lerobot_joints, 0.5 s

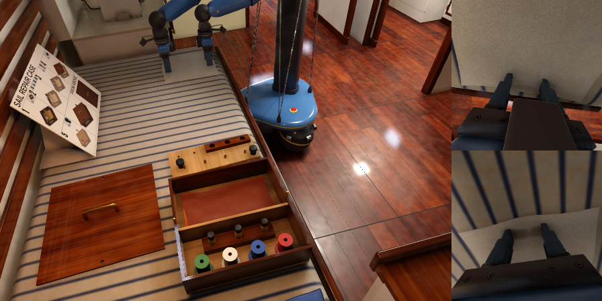R joints 10 38 43 0 -81 -144, 631 -315 746, 0 0 -100, -72 -69 0, 53. L joints -43 39 41 0 -80 -3, 492 -169 746, 0 1 -100, -72 -69 -1, 54. Torso joints 655. Base. Camera 1604 677 1484, -58 -42 -70, -53 85 -7
{"right_j1.pos": 10.2, "right_j2.pos": 37.9, "right_j3.pos": 43.2, "right_j4.pos": 0.1, "right_j5.pos": -81.4, "right_j6.pos": -144.1, "right_grip.pos": 56, "left_j1.pos": -43.2, "left_j2.pos": 39.2, "left_j3.pos": 41.0, "left_j4.pos": -0.4, "left_j5.pos": -80.3, "left_j6.pos": -3.0, "left_grip.pos": 57, "t1.pos": 654.5, "forward.pos": 0.0, "left.pos": 0.0, "turn_left.pos": 0.0}

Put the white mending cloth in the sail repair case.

{"right_j1.pos": 10.2, "right_j2.pos": 38.6, "right_j3.pos": 40.8, "right_j4.pos": 0.1, "right_j5.pos": -79.7, "right_j6.pos": -144.1, "right_grip.pos": 56, "left_j1.pos": -43.1, "left_j2.pos": 40.1, "left_j3.pos": 38.3, "left_j4.pos": -0.4, "left_j5.pos": -78.6, "left_j6.pos": -3.0, "left_grip.pos": 57, "t1.pos": 654.5, "forward.pos": 0.2, "left.pos": 0.0, "turn_left.pos": 0.0}
